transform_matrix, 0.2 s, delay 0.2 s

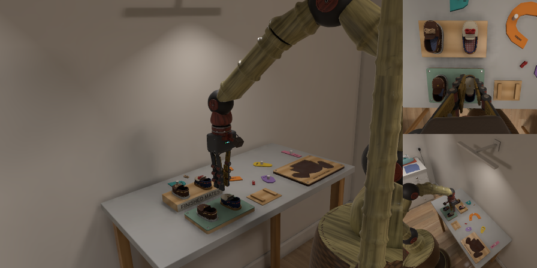R 499 142 87, 3 1 -100, 6 -100 -1, 22. Base. Camera -266 742 559, 79 -54 -29, -58 -81 -7
matrix: 0.998 0.061 0.026 0.499 0.061 -0.998 0.010 0.142 0.026 -0.008 -1.000 0.087; gripper: 0.022
base: 0.000 0.000 0.000

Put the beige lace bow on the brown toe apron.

matrix: 0.808 0.499 0.314 0.577 0.505 -0.860 0.071 0.134 0.305 0.101 -0.947 0.112; gripper: 0.039
